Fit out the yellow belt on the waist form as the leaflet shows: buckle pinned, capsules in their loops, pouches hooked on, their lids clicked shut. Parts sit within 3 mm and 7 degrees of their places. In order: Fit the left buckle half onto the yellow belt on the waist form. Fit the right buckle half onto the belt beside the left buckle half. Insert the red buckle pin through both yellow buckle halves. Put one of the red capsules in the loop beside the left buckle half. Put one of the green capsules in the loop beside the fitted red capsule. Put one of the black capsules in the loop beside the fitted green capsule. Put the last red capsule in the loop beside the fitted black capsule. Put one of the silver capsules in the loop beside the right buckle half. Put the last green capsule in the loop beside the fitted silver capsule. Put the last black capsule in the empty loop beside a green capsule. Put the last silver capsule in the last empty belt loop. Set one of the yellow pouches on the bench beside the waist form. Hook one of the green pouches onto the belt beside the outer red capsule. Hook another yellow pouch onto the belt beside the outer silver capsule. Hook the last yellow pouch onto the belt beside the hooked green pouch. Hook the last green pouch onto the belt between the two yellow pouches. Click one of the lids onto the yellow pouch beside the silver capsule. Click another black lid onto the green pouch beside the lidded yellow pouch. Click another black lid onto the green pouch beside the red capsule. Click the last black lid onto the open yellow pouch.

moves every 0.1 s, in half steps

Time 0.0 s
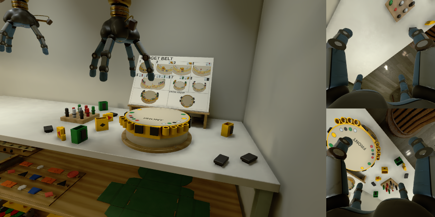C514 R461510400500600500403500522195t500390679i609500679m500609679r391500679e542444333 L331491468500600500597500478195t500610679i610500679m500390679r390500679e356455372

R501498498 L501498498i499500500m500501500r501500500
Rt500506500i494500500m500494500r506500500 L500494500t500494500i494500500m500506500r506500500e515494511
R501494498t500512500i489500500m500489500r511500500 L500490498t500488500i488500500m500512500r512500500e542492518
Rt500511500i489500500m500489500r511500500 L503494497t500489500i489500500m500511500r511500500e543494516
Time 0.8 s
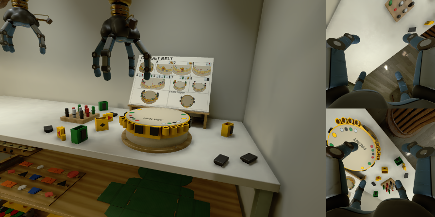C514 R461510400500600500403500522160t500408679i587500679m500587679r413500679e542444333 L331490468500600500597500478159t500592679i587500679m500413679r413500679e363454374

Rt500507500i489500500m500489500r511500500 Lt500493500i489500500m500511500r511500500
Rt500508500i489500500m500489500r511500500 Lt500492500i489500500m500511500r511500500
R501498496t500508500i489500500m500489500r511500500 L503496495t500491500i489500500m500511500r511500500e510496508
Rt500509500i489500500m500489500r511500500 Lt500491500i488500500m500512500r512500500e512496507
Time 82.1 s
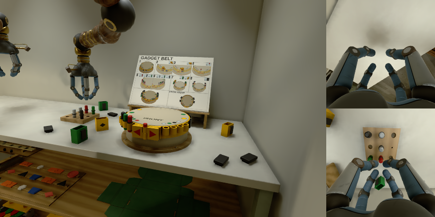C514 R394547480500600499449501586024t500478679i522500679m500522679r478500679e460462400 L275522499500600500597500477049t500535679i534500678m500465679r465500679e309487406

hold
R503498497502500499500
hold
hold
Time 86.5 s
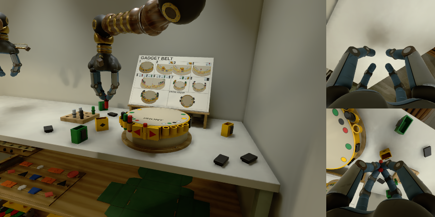C514 R437536434500600502419499559010t500485678i515500678m500515678r485499678e509462353 L276522499500600500597500477049t500535679i534500678m500465679r465500679e309486406

R575484422498480499500
R571488425498482499500
R564492429498482499500
R549500444498486501500
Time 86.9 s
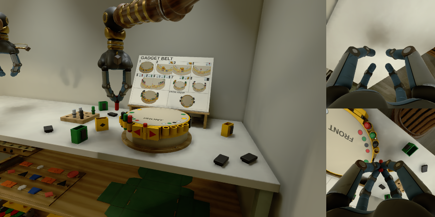C514 R453534418500600501411499546010t500485678i515500678m500515678r485500679e520454334 L276522498500600500597500477049t500535679i534500678m500465679r465500679e309487406

R534508462498490501500
R518510481
R504510493
hold
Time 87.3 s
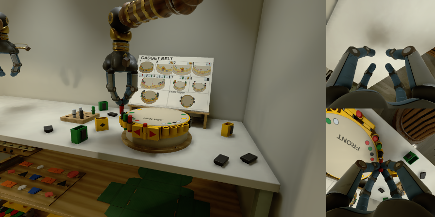C514 R459535411500600501408499540010t500485678i515500678m500515678r485500679e523451328 L276522498500600500597500477049t500535679i534500678m500465679r465500679e309486406

hold
hold
hold
hold
hold
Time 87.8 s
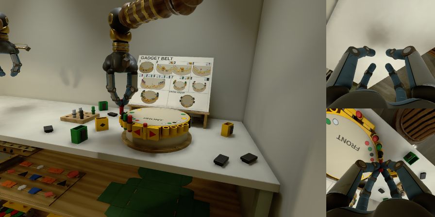C514 R459536410500600500409500540010t500485678i515500678m500515678r485500679e523452328 L276522498500600500597500477049t500535679i534500678m500465679r465500679e309487406

R498500501
hold
R498498499
R497498497
hold
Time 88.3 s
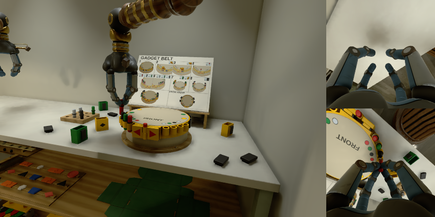C514 R459536411500600500409500540010t500485678i515500678m500515678r485500679e523452329 L276522499500600500597500477049t500535679i534500678m500465679r465500679e309487406

hold
R500502500
R500506500
R498512499
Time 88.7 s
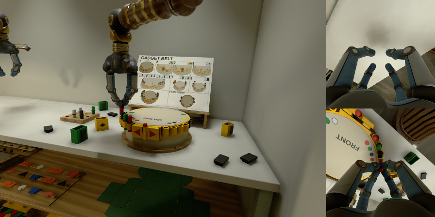C514 R459537411500600500409500540010t500485678i515500678m500515678r485500679e522452329 L276522499500600500597500477049t500535679i534500678m500465679r465500679e309487406

R498516499
R498520499
R498524499500498500500t500508496i487499493m501488494r513501493
R498526499t500503499i496500498m500496498r505500498
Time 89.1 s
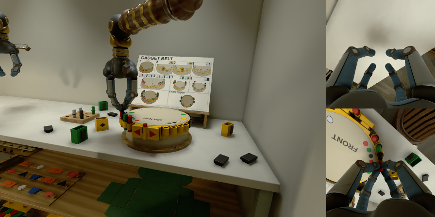C514 R459542411500600500408500540010t500485678i515500679m500515678r485500679e521453329 L276522499500600500597500477049t500535679i534500678m500465679r465500679e309487406

R498526499t500499500i501500500m500501500r499500500
R499520498t500499500r499500500
R499510498t500498499i501500499m500501499r498500499
R499504498t500498499i502500499m500502499r498500499
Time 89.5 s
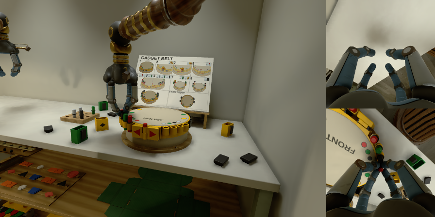C514 R459546411500600500408500540014t500483678i517500679m500517679r483500679e520455329 L276522499500600500597500477049t500535679i534500678m500465679r465500679e309487406

Rt500496500i504500500m500504500r496500500
Rt500497500m500503500r497500500
Ri503500500m500503500r497500500
R497496497t500499500i502500500m500502500
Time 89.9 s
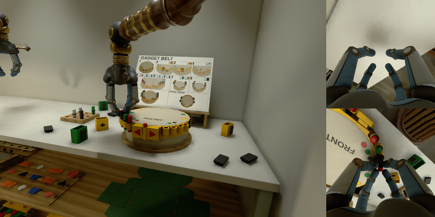C514 R459546411500600500408500540021t500479678i521500679m500520678r480500678e520455329 L276522499500600500597500477049t500535679i534500678m500465679r465500679e309487406

R497486497t500499501
R498476499m500501501
R491462504500502500500
R481454513500506500500
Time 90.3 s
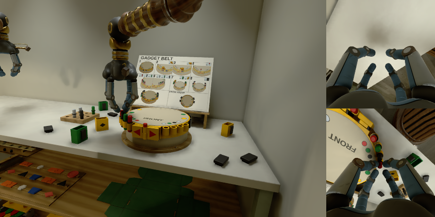C514 R458541411500600500408500540024t500478679i522500679m500522679r479500678e521454330 L276522498500600500597500477049t500535679i534500678m500465679r465500679e309487406

R461460525500510500500
R439476537500514500500
R423494547499518498500
R413506554499522498500
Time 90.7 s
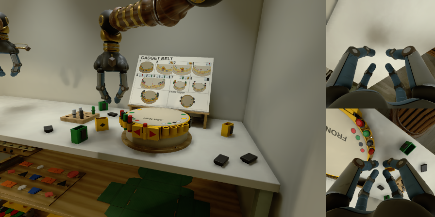C514 R446536420500600500413500550024t500478679i522500679m500522679r479500678e515459341 L276522498500600500597500477049t500535679i534500678m500465679r465500679e309487406

R409510555500522500500
R411510554502522499500
R411510554502522499500
R411512554502522499500
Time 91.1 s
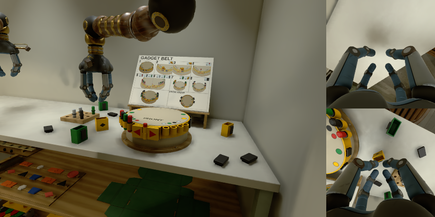C514 R429538431500600499422501562024t500478679i522500679m500522679r479500678e499469358 L276522499500600500597500477049t500535679i534500678m500465679r465500679e309487406

R413512554502522499500
R411510554502522501500
R411510556504520501500e425510567
R413512556504520499500e427502569
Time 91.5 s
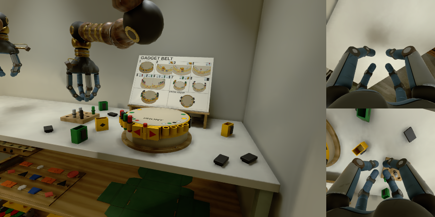C514 R407541445500600499435501576024t500478679i522500679m500522679r479500678e481474374 L276522499500600500597500477049t500535679i534500678m500465679r465500679e309487406

R419514552502520501500e426500563
R426514548502520501500e431498551
R444518538504516501500e446496537
R461520525504510501500
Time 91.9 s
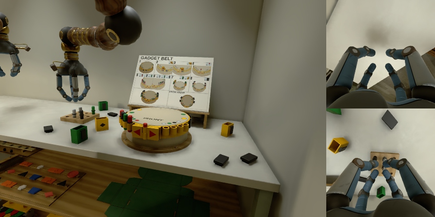C514 R390545456501600498447502585024t500478679i522500679m500522679r479500678e466473386 L275522499500600500597500477049t500535679i534500678m500465679r465500679e309487406

R483516513
R497512505
hold
R503500497
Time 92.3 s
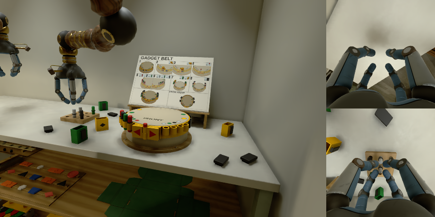C514 R387548458501600499448501586024t500478679i522500679m500522679r479500678e463474387 L276522499500600500597500477049t500535679i534500678m500465679r465500679e309487406

hold
hold
hold
hold
